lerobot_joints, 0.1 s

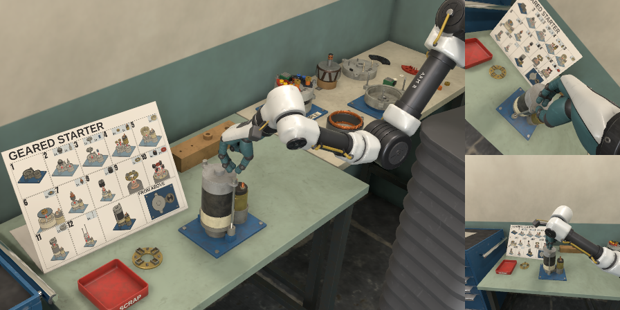R joints 29 -2 89 -34 -96 50, 528 -305 233, 0 0 -100, 50 -87 0, 4, tips 16 39 121, 23 58 124, 6 58 123, -10 40 63, -22 39 57. Torso joints 449. Base. Camera 1203 754 1107, -44 -70 -56, -86 50 5
{"j1.pos": 28.6, "j2.pos": -2.2, "j3.pos": 89.4, "j4.pos": -33.7, "j5.pos": -96.2, "j6.pos": 50.4, "grip.pos": 4, "thumb_x.pos": 15.9, "thumb_y.pos": 39.1, "thumb_z.pos": 121.5, "index_x.pos": 22.7, "index_y.pos": 57.7, "index_z.pos": 123.8, "middle_x.pos": 5.9, "middle_y.pos": 58.2, "middle_z.pos": 123.2, "ring_x.pos": -9.8, "ring_y.pos": 40.4, "ring_z.pos": 63.4, "little_x.pos": -21.5, "little_y.pos": 39.3, "little_z.pos": 57.2, "t1.pos": 448.9, "forward.pos": 0.0, "left.pos": 0.0, "turn_left.pos": 0.0}

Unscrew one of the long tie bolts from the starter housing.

{"j1.pos": 28.5, "j2.pos": -2.3, "j3.pos": 88.2, "j4.pos": -34.3, "j5.pos": -95.8, "j6.pos": 52.2, "grip.pos": 18, "thumb_x.pos": 15.4, "thumb_y.pos": 30.7, "thumb_z.pos": 124.4, "index_x.pos": 23.4, "index_y.pos": 62.9, "index_z.pos": 125.7, "middle_x.pos": 5.9, "middle_y.pos": 63.2, "middle_z.pos": 125.7, "ring_x.pos": -9.9, "ring_y.pos": 40.5, "ring_z.pos": 66.1, "little_x.pos": -21.1, "little_y.pos": 39.2, "little_z.pos": 59.9, "t1.pos": 448.9, "forward.pos": -0.1, "left.pos": 0.1, "turn_left.pos": 0.0}
